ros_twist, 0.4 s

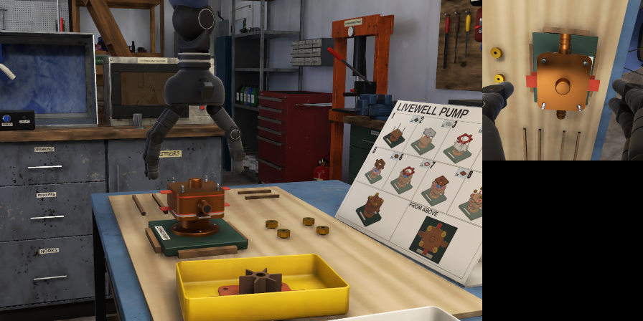R 567 21 153, 1 -1 -100, -99 17 -1, 142, tips 0 -83 177, 15 81 178, -15 82 178. Base. Camera 152 -927 331, 47 87 -16, 88 -47 1

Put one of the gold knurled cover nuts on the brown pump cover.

twist: {linear: {x: 0.039, y: -0.013, z: 0.011}, angular: {x: 0.01, y: 0.00, z: 0.47}}
gripper: {position: 0.131}
thumb: {thumb_x: 0.000, thumb_y: 0.020, thumb_z: 0.000}
index: {index_x: 0.000, index_y: -0.020, index_z: 0.000}
middle: {middle_x: 0.000, middle_y: -0.020, middle_z: 0.000}
cmd_vel: {linear: {x: 0.000, y: 0.000}, angular: {z: 0.000}}
